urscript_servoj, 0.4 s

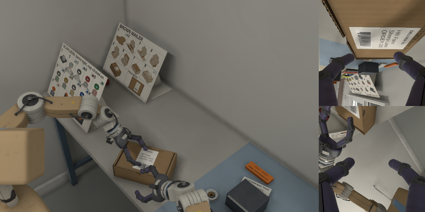R joints 101 53 -104 110 -24 25 -58, 418 -101 976, 8 86 -51, -74 -29 -61, 59, tips 0 -38 146, 0 38 147. L joints 99 15 -102 68 -42 17 -5, 554 14 914, 23 -60 -77, 93 37 0, 68, tips 0 46 145, 0 -39 146. Torso joints 431. Base. Camera -142 -623 1983, 60 47 -65, 61 -79 0
servoj([1.7618, 0.9221, -1.8189, 1.9136, -0.4244, 0.4377, -1.0143]) # right
rq_move(135) # right
set_thumb([0.000, -0.038, 0.146]) # right
set_index([0.000, 0.038, 0.147]) # right
servoj([1.7265, 0.2542, -1.7847, 1.1905, -0.7286, 0.2961, -0.0905]) # left
rq_move(117) # left
set_thumb([0.000, 0.046, 0.145]) # left
set_index([0.000, -0.039, 0.146]) # left
set_torso([0.431])
set_base([0.000, 0.000, 0.0000])

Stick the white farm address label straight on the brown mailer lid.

servoj([1.7605, 0.9225, -1.8195, 1.9140, -0.4238, 0.4372, -1.0153]) # right
set_thumb([0.000, -0.039, 0.146]) # right
servoj([1.8544, 0.5259, -1.7328, 1.5467, -0.8188, 0.2821, -0.0083]) # left
rq_move(153) # left
set_thumb([0.000, 0.034, 0.146]) # left
set_index([0.000, -0.034, 0.147]) # left
set_base([0.000, 0.000, -0.0002])
